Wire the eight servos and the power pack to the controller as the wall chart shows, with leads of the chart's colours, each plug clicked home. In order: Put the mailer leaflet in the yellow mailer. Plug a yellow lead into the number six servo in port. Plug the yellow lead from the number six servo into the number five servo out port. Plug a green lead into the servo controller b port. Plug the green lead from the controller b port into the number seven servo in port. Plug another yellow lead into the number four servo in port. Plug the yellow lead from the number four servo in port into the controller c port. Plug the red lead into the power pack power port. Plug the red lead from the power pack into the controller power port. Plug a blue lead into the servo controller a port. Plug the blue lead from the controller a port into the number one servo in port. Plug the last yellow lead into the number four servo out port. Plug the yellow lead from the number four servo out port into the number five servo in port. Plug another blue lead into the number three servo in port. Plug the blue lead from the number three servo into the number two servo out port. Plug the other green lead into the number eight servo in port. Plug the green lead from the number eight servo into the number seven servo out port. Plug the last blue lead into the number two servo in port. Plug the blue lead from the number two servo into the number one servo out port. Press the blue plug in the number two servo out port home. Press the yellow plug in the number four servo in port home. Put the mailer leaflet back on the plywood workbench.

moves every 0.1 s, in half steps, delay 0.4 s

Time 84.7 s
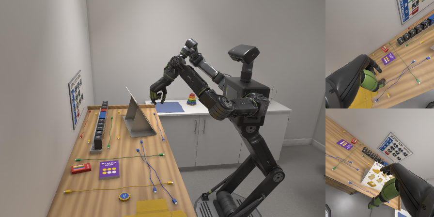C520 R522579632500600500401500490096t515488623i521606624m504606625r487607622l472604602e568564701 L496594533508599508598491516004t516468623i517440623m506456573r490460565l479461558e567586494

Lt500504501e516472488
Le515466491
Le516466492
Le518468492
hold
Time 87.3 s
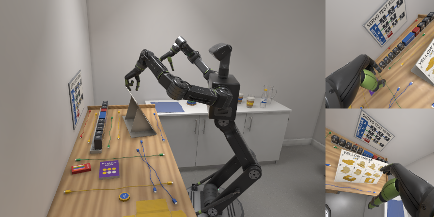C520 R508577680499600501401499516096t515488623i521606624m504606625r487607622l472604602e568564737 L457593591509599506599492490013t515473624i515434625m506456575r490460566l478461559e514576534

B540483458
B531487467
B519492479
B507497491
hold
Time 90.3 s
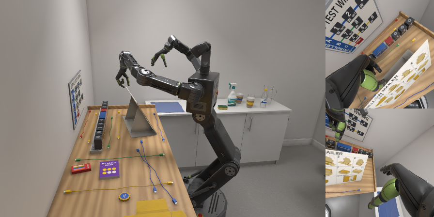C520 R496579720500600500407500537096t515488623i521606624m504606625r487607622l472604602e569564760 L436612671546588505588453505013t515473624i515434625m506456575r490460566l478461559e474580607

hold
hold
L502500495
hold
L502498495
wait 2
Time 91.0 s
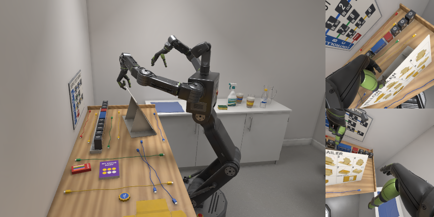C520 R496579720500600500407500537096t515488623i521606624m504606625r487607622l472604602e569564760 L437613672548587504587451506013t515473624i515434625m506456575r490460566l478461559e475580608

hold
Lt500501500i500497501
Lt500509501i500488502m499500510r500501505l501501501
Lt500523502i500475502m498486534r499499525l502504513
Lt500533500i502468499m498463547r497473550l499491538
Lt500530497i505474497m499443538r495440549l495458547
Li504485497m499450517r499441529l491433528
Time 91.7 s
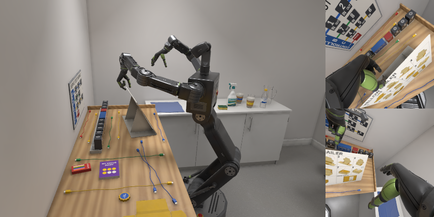C520 R496579720500600500407500537096t515488623i521606624m504606625r487607622l472604602e569564760 L437614671548587504587451506017t515475625i515430626m506457577r490460567l479461559e474580607

Li504493498m500474502r500465507l492446506
Lm500489499r502484498l498472493
Lr500491498l500492496
L503500497t500486501i500509500m500510500r500506498l502508504
L504504498t500483501i500511500l501509504
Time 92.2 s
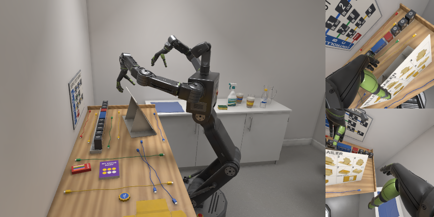C520 R496579720500600500407500537096t515488623i521606624m504606625r487607622l472604602e569564760 L437614671548587504587451506096t515511623i520394624m504397626r487402623l472404606e474580607

L508510498t500485501i500512500m500512500r500512500l501509504
L513518500t500488500i500511500m500512500r500513500l500508503
L516526501t500487500i500513500m500512500r500513500l500517502
L519532502t500487500i500512500m500512500r500512500
L521534502t500489500i500512500m500512500r500512500l500510500
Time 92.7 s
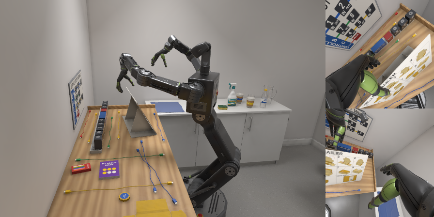C520 R496579720500600500407500537096t515488623i521606624m504606625r487607622l472604602e569564760 L438615671548587504587451506075t515497624i521408625m504406625r488406621l473406607e474581607

L523536502t500491500i500511500m500512500r500511500
L521534503t500497500i500503500m500501500r500505500l500502500
L519530502t500501500i500502500m500502500r500502500l500501500
L516524501t501496499i500504499m500502499r500502500l500504500
L512516501t502482496i500512498m500508499
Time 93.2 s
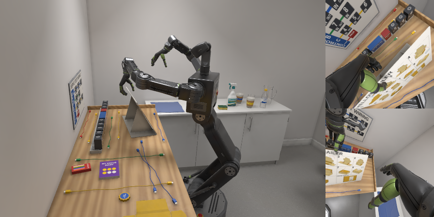C520 R496579720500600500407500537096t515488623i521606624m504606625r487607622l472604602e569564760 L442623673548588504587452506042t515481624i521424625m504423625r488424622l472423610e473585604

L506508499t500498500i500501500m500501500
L504502498t500489497i500505499m500503499
Lt499508502i500495501m500500501
Lt499502502i500501501m500503501r500503500l500503500
Lt499502502i500502501m500503501r500505500l500505500
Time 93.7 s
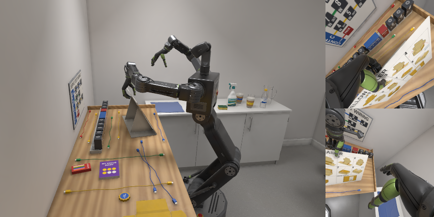C520 R496579720500600500407500537096t515488623i521606624m504606625r487607622l472604602e569564760 L446630674548587503587452506021t516468623i521435624m504430625r488429621l472427610e472590603

Lt500497500m500505500
Lt500494500i500506500m500506500r500505500l500505500
Li500505500m500506500r500505500l500506500
Lt500496500i500505500m500506500r500505500l500506500
Lt500495500i500506500m500506500r500505500l500506500
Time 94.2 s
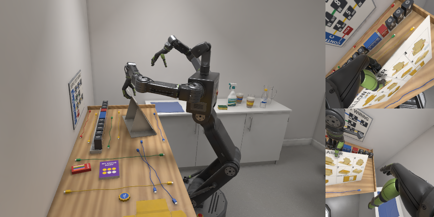C520 R496579720500600500407500537096t515488623i521606624m504606625r487607622l472604602e569564760 L446630674548587503587452506022t515471625i521435625m504433626r488434621l472432610e472590603

Lt500495500i500506500m500506500r500505500l501506500
Lt500495500i500506500m500506500r500505500l501507499
L503498497t500495500i500501500m500506500r500505500l500507499
Lt500495500m500505500r500505500
Lt500496498i500505498m500501499r500508500l500505500
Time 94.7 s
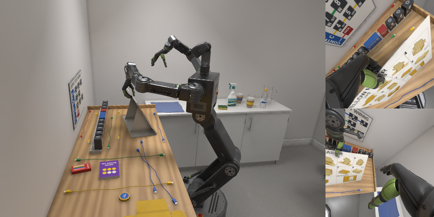C520 R496579720500600500407500537096t515488623i521606624m504606625r487607622l472604602e569564760 L446630674548587503587452506008t515465625i521442626m504442626r488440622l472440610e472590603

Lt502484493i499514495m500504497
Lt503472486i499520492m501508495
Lt504468483i499521490m501509495
Li498522490r501505497l500501500
L504494498501500502500r501506497
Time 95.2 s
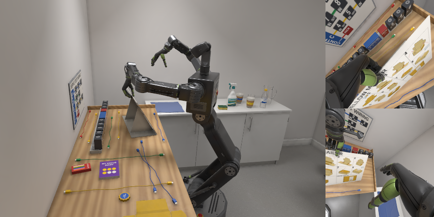C520 R496579720500600500407500537096t515488623i521606624m504606625r487607622l472604602e569564760 L446630674548587503587452506000t515460624i521445626m504447625r488451622l472449609e472590603

L509492500499500503500
L519488502499500507500r501505498
L527484505498500510500
L534480506495500513500e503478507
L539476508494500516500
L542476509494500516500
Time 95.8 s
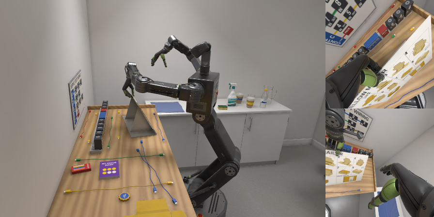C520 R496579720500600500407500537096t515488623i521606624m504606625r487607622l472604602e569564760 L446630674547588503588452506000t516459624i521446626m505448625r487452622l472451609e472589602

L540476510496500515500
L537472509495500513500e509472515
L531466505496500511500e514452511
L521456503497500508500e517446508
L513446500e519446507
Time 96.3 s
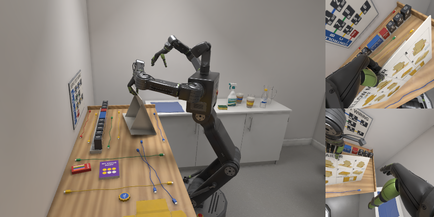C520 R496579720500600500407500537096t515488623i521606624m504606625r487607622l472604602e569564760 L455626676536593500593464508000t516459624i521446626m505448625r487452622l472451609e472585603

L505438497e517456508
L501434497e519456507
L501438497e520454506
L501446497t502469483i498522489m500507496r501505497e520460506
L501460497
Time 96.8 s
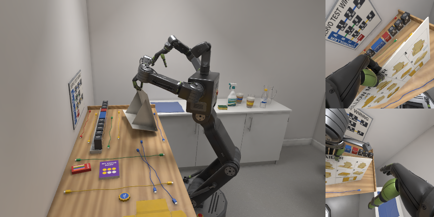C520 R497579720500600500407500537096t515488623i521606624m504606625r487607622l472604602e569564760 L461616679527596497596473509000t516459624i521446626m505449625r488452622l472451609e476573606

L501472497
L501484497
hold
hold
hold
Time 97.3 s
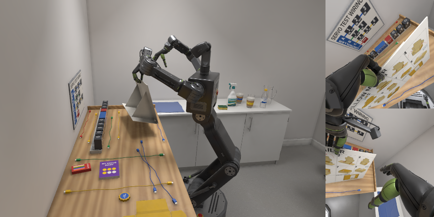C520 R497579720500600500407500537096t515488623i521606624m504606625r487607622l472604602e569564760 L461602679527596497596473509000t516459624i520446626m504449625r488453621l472451609e481562607

Lt501470484i499523489r501503499 B499503500
B496506500
B494510500
B492514500
L503494492m501506497r501505497 B490519500
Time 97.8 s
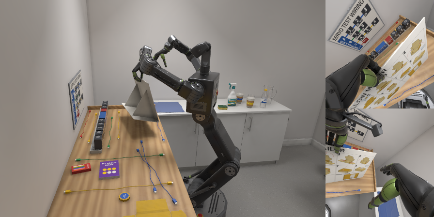C520 R496579720500600500407500537096t515488623i521606624m504606625r487607622l472604602e569564759 L461601679527596497596473509000t516459624i520446626m504449624r488453621l472451609e481562607

B487522501
B485525501
B483529501
B482532500
B480535501
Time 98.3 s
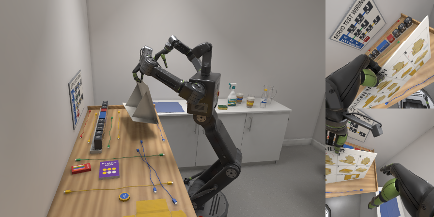C520 R498579713500600500407500537096t515488623i521606624m504606625r487607622l472604602e570564753 L462601672527596497596473509000t516459624i521446626m504449625r488452622l472451609e482562600

B478539501
B476542501
B474545501
B473547501
B471550501
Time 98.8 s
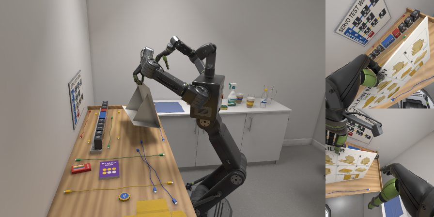C520 R500579695500600500407500537096t515488623i521606624m504606625r487607622l472604602e572564735 L465601654527596497596473509000t516459624i521446626m505448625r488453621l472451609e485562581

B470552501
B468555501
B467557501
B466559501
B465561501
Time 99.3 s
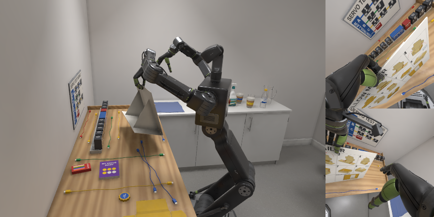C520 R504579664500600500407500536096t515488623i521606624m504606625r487607622l472604602e577564700 L470601622527596497596473510000t516459624i521446626m505448625r488453621l472451609e491562547

B464562501
B464563501
B463564501
B463565501
B462566502
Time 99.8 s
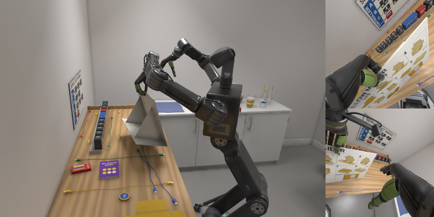C520 R509579631500600500407500536096t515488623i521606624m504606625r487607622l472604602e582564671 L475601589527596497596473510000t516459624i521446626m505448625r488453621l472451609e495562518

B462566502
B462567501
B462567501
R501498497 B461566501
B462565502
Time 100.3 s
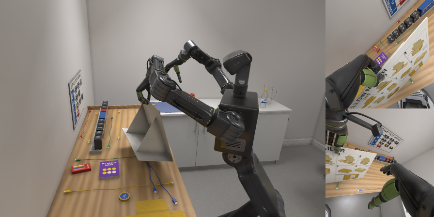C520 R515579592500600500406500535096t515488623i521606624m504606625r487607622l472604602e587564632 L481601549527596497596473511000t516459624i521446626m505448625r488453621l472451609e502562478

Lt500470484i498524488 B463565501
B463564501
B463563501
B464562502
B465561501
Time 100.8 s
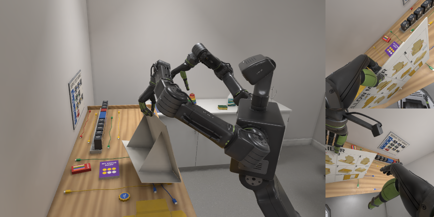C520 R523579546500600500406500535096t515488623i521606624m504606625r487607622l472604602e595564584 L488601504527596498596473511000t516459624i521446626m505448625r488453621l472451609e510562429

B467559501
B468556501
B469554501
B470552501
B471550501
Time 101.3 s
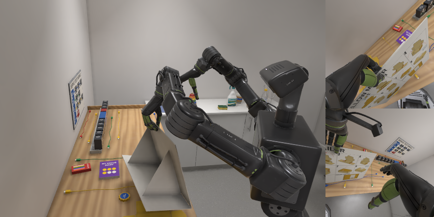C520 R528579512500600500406500535096t515488623i521606624m504606625r487607622l472604602e600564553 L494601469527596498596473512000t516459624i521446626m505448625r488453621l472451609e516562398

Lm499505498 B473547501
B475544501
B476541501
B478538501
B480535501
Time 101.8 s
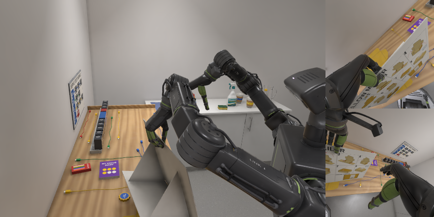C520 R534579478500600500406500534096t515488623i521606624m504606625r487607622l472604602e605564520 L500601436527596498596473512000t516459624i521446626m505448625r488453621l472451609e522562365

B482531500
B483528500
B486525501
B488521501
Lt499470485 B490517500
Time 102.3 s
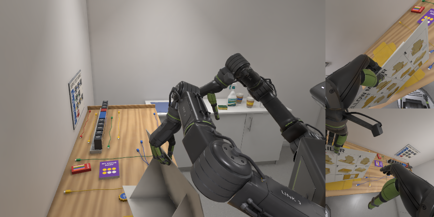C520 R538579452500600500406500534096t515488623i521606624m504606625r487607622l472604602e610564492 L504601409527596498596473512000t516459624i521446626m503449625r488453621l472451609e527562337

B492513500
B495510500
B497506500
hold
hold
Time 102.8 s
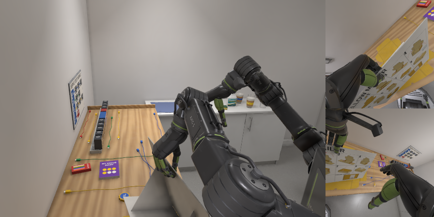C520 R541579438500600500406500534096t515488623i521606624m504606625r487607622l472604602e612564480 L507601395527596498596473512000t515459624i521446626m503449625r488453621l472451609e529562324

hold
hold
hold
hold
hold
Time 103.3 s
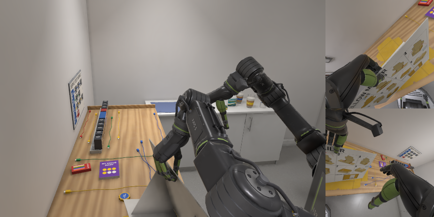C520 R541579436500600500406500534096t515488623i521606624m504606625r487607622l472604602e612564478 L507601393527596498596473512000t515459624i521446626m503449625r488453621l472451609e530562323

hold
hold
L496496502
L492498506500502500500
L487504510500504500500
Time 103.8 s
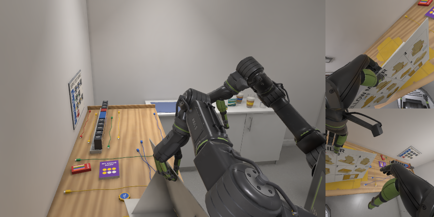C520 R541579436500600500406500534096t515488623i521606624m504606625r487607622l472604602e612564478 L507601393527596498596473512000t515459624i521446626m503449625r488453621l472451609e530562323

L484512512501504502500
L487524510
L494532505500502500500
L498538501
L501540497
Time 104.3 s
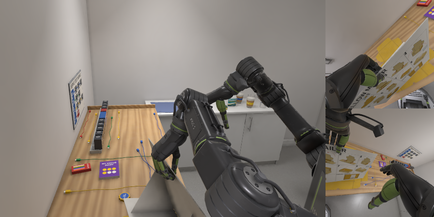C520 R541579436500600500406500534096t515488623i521606624m504606625r487607622l472604602e612564478 L505602396527596497596473511000t515459624i521446626m503449625r488453621l472451609e530564325

L503542497
L501540497
L497538495502500499500
L493536494503500497500e493516494
L485530492503500492500
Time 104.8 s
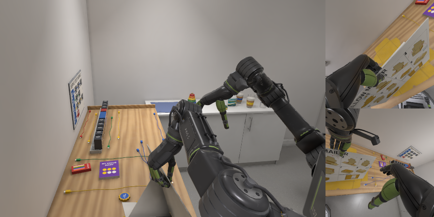C520 R541579436500600500406500534096t515488623i521606624m504606625r487607622l472604602e612564478 L503612397527596497596473510000t515459624i521446626m503449625r488452621l472451609e527569325

L477522489504500489500
L470516487503500488500
L466514485505500487500
L469512486505500487500
L472512487504500489500
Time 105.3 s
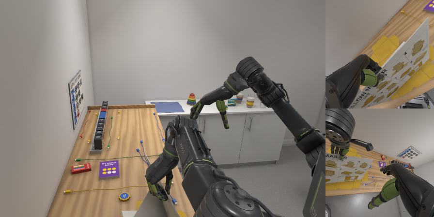C520 R541579436500600500406500534096t515488623i521606624m504606625r487607622l472604602e612564478 L501622397531595498595470509000t515459624i521446626m503449625r488452621l472451609e525574324

L476510491504500489500
L478512490504500489500
L481512491502500490500
L482510491501500493500
L490506493502500495500
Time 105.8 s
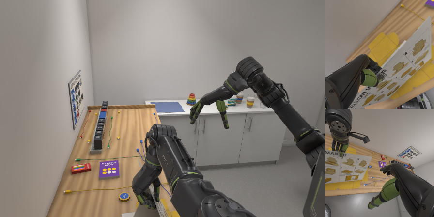C520 R541579436500600500406500534096t515488623i521606624m504606625r487607622l472604602e612564478 L492626394541591502591459508000t515459624i521446626m503448625r488452621l472451609e523580323

L495502494
hold
L501498497500500500500
hold
hold
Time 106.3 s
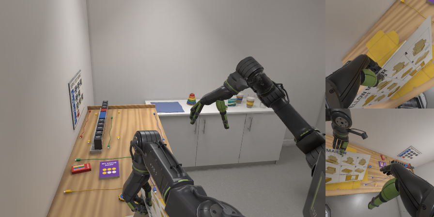C520 R541579436500600500406500534096t515488623i521606624m504606625r487607622l472604602e612564478 L488629393548588504588452507000t515459624i521446626m503448625r488452621l472451609e523582324

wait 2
Lt499484494i499513495m501503499r501503499
Lt501500500i500501500m500501500r500501500
Lt500502500i500498500m500498500r500498500l500498500
Lt500504500i500496500m499496500r500496499l499496500
Lt499510499i500486500m500488499r500484500l499486501
Lt500512500i500487499m500487500r500488500l500483501
Lt500508500i500492499r500491500l501487500
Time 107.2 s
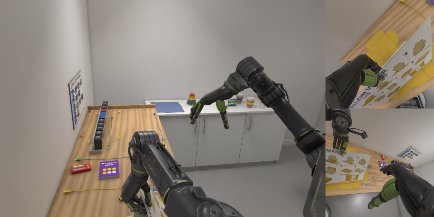C520 R541579436500600500406500534096t515488623i521606624m504606625r487607622l472604602e612564478 L488629392548588504587452507000t515461625i521445626m504448626r488451622l472451609e523583324

Li500499499m501496500r500494500l501493499
Li500502500
hold
L500494496t500506500i500494500m500493500r500492500l500493500
L497490495r500493500
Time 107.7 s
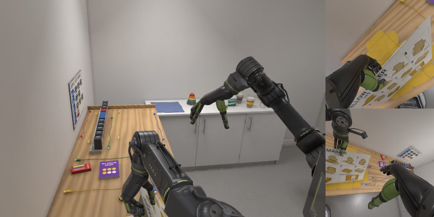C520 R541579436500600500406500534096t515488623i521606624m504606625r487607622l472604602e612564478 L488629393548588504587452507024t515472624i521432625m504434625r488437621l472433609e523583324

L490478493
L485466492
L478456490t500501500
L474450488
L474448488
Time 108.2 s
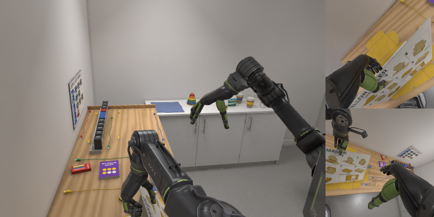C520 R541579436500600500406500534096t515488623i521606624m504606625r487607622l472604602e612564478 L487628392548587504587452507034t515477624i521428625m504428625r488428622l472426609e523582324

L477450489
L481462491
L488474492
L496486495
hold
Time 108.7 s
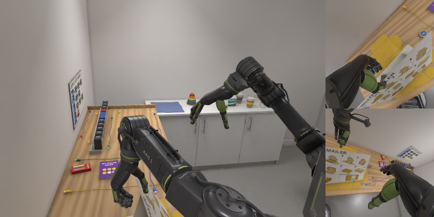C520 R541579436500600500406500534096t515488623i521606624m504606625r487607622l472604602e612564478 L480615390548587504587451506036t515479624i521427625m504427625r487427622l472425609e526577331

hold
hold
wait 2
Lt500504501i500495501m500504498r500501500
Lt500514502i498485502m500517488r501514493l502506499
Lt500525501i496476501m501528467r502530475l505523490
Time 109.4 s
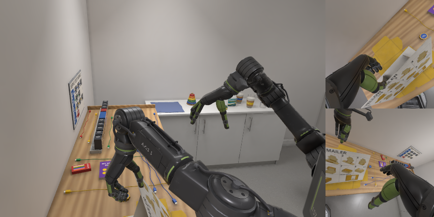C520 R541579436500600500406500534096t515488623i521606624m504606625r487607622l472604602e612564478 L478612390548587504587452506036t515479624i521427625m504427625r487427622l472425609e528576335

Lt500528498i495474497m502523458r502531455l507536469
Lt500520496i496482496m502511465r502517458l505529459
Lt500510497m501502481r501505474l502512465
Lr500500491l500500480
Lt500502500l500499494
Lr500499495l500499496
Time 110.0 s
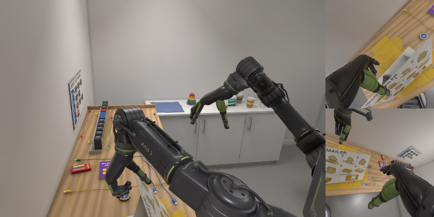C520 R541579436500600500406500534096t515488623i521606624m504606625r487607622l472604602e612564478 L478612390548587504587452507065t515508624i516399625m506456582r490461579l479461580e528576335

Lr500500498l501500498
Lr500500498
Lr500500499
hold
Ll500499500
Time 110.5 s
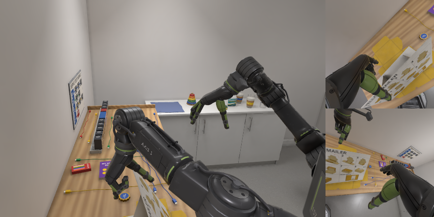C520 R541579436500600500406500534096t515488623i521606624m504606625r487607622l472604602e612564478 L478612390548587504587452506072t515513623i515395624m506456575r490460568l478461561e528576335

hold
Ri499500500m500495500r500499500
Ri497500500m500471496r500482501l500495503
Ri495500500m501446477r501452490l503467506
Ri495500500m502447460r502437461l507440489
Rm502468455r502456449l507442460
Rr501482461l502470454
Rr501498480l500494469
Rl501502489
